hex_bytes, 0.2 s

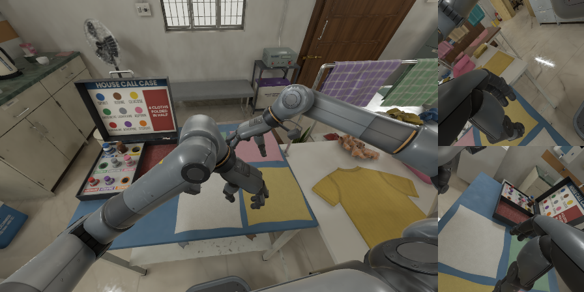R 92 409 370, 1 100 -1, -99 1 16, 96, tips 17 -13 122, 29 106 123, 6 107 125, -13 40 67. L 63 407 196, 0 100 -1, -99 0 17, 41, tips 17 -18 124, 26 -76 124, 6 -76 124, -13 -40 66. Base. Head -11 46. Camera 641, 0 72 70, 100 0 0

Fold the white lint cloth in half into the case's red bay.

8008008008008008000008008008008008008008008008008008008008008008008008008009398008008008008008008008008008008008008D880B95E800800
